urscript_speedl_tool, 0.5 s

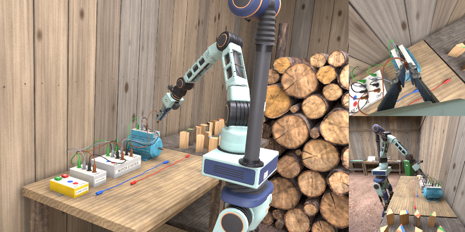R -58 393 1968, -45 76 48, 73 0 68, 13. Base. Camera 646, 1 19 98, 100 -6 0

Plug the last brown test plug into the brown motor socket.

speedl(in_tool([0.010, -0.014, 0.092, 0.00, 0.07, 0.01]), a=5)
rq_move(242)
set_base([0.000, 0.000, 0.000])
